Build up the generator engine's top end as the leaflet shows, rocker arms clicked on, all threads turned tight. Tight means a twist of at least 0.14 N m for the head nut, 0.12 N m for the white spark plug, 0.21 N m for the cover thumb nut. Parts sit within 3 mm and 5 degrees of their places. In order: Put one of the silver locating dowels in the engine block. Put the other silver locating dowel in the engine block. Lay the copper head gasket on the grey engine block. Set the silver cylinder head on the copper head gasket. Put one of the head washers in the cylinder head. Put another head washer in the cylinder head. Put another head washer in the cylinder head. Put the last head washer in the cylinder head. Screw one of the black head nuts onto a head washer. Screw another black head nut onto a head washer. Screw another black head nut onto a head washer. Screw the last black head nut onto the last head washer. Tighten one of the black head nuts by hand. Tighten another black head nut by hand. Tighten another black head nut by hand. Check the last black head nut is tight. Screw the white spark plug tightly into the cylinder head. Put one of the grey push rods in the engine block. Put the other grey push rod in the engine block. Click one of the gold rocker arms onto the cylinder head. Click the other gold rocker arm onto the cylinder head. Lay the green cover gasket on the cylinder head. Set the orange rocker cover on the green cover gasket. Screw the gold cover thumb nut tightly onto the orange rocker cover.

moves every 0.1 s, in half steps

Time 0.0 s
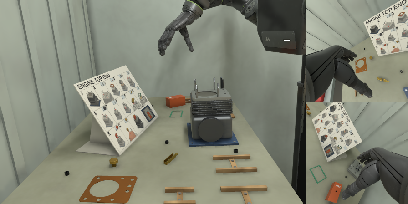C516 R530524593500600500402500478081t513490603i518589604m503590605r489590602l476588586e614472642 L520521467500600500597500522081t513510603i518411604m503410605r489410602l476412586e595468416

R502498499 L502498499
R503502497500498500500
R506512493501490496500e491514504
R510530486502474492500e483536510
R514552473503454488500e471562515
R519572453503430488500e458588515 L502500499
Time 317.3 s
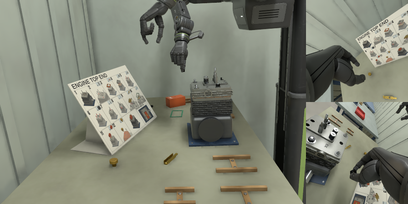C516 R531547531500600501469501405002t513529605i513550606m506538553r492535547l481536543e539466618 L501512474500600500600500491014t512479604i513441606m505463562r492467555l482467550e567472409

R560498411498454499500
R542500437498468499500
R526500466
hold
hold
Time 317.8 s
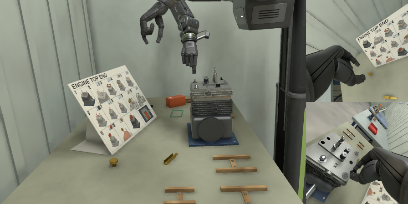C516 R539547518500600500490500400002t513529605i513550606m506538553r492535547l481536543e534463604 L501512474500600500600500491014t512479604i513441606m505463562r492467555l482467550e567472409

hold
hold
hold
R502510501500498500500
R502520501500496500500
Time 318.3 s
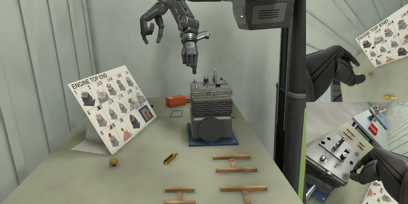C516 R539548518500600500491500400002t513529605i513550606m506538553r492535547l481536543e534464604 L501512474500600500600500490014t512479604i513441606m505463562r492467555l482467550e567472409

R502526501
R504526501
R504524501
R501520502
R501518502
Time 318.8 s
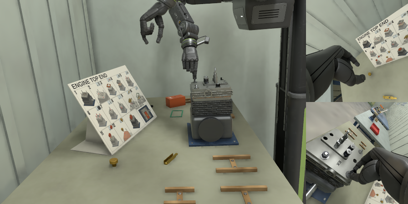C516 R539553518500600500492500400002t513529605i513550606m506538553r492535547l481536543e533468603 L501512474500600500600500490014t512479604i513441606m505463562r492467555l482467550e567472409

R501514502
R503512503
Rt502511496i501491497r500501500
R502502501
hold
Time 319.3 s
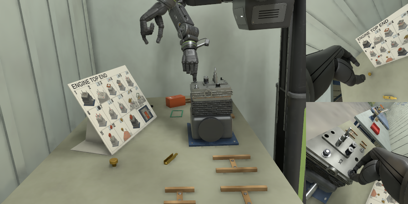C516 R539555518500600500492500400002t513528604i513549605m506538553r492536547l481536543e533470603 L501512474500600500600500490014t512479604i513441606m505463562r492467555l482467550e567472409

hold
Rt501509498i501493498
Rt500503499i500498499
Rt500499500i500501500
Ri500502500
Rt500499500i500502500
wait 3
R495500509
R489502516
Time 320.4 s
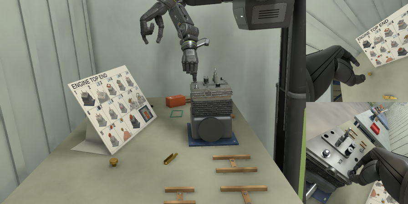C516 R539555518500600500492500400006t513526605i513552605m506538553r492536547l481536543e533470603 L501512474500600500600500491014t512479604i513441606m505463562r492467555l482467550e567472409

R483504522m500500501r500500501l500500501
R484506520m500500502
R488504492r500500501
R493502465m500500502r500498502l500500501e492520475
R510500463r500498503l501498503e497546489
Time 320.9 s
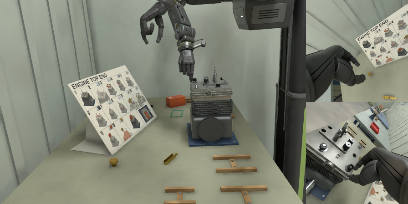C516 R536556519500600500492500400007t513526605i513552605m506537555r492536549l481536544e533469602 L501512474500600500600500490014t512479604i513441606m505463562r492467555l482467550e567472409

R531500478m500498504r500499502l500499503e502550509
R544498490t500501500m500499503r500498503l501498504
R549498497r500499503
R543498518m500500502l501499502
R533498538t512506500l500500501
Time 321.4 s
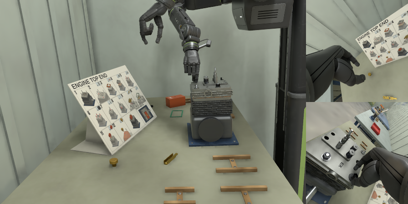C516 R541556516500600500492500400011t506520605i513552605m506536558r492533553l482533548e533477605 L500512475500600500600500490014t512479604i513441606m505463562r492467555l482467550e567472409

R507498535t510509499r500500501l500500501
R478500525t503503499m500500502r500500501
R458500515t499500500r500500501
R454500508l500500501
R458500488t498499500m499501501r500501501
